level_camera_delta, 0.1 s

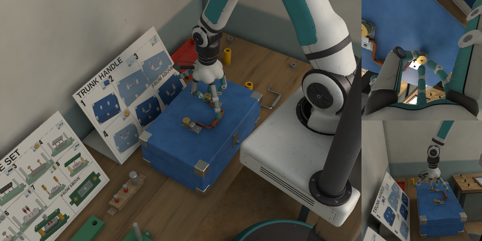R 37 1029 1018, 0 100 0, 84 0 54, 27, tips 0 -22 146, 113 -37 129, 13 17 146, -13 17 146, -113 -37 129. Base. Camera 1213, -4 75 66, 100 5 0

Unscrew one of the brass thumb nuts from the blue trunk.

R499501500500551500500t500501500i500500500m500500500r500500500l500500500 B500500500
